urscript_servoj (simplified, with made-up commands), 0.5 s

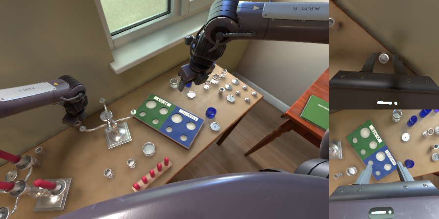R joints 114 51 -115 112 -68 1 -45, 506 -206 1051, 25 7 -97, 26 -97 0, 62. L joints 86 27 -125 69 -63 -20 20, 588 319 849, 24 44 -87, 88 -47 0, 43. Torso joints 800. Base. Camera 125 -17 1499, 54 -13 -83, -23 -97 0
right: servoj([1.9911, 0.8933, -2.0043, 1.9574, -1.1939, 0.0165, -0.7886])
right: rq_move(110)
left: servoj([1.4980, 0.4667, -2.1855, 1.2064, -1.1025, -0.3456, 0.3425])
left: rq_move(156)
set_torso([0.800])
set_base([0.000, 0.000, 0.0000])

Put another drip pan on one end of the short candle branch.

right: servoj([1.9898, 0.8938, -2.0051, 1.9581, -1.1925, 0.0150, -0.7888])
left: servoj([1.3810, 0.4252, -2.1469, 1.0791, -1.0477, -0.3757, 0.2842])
set_base([0.000, 0.000, -0.0003])
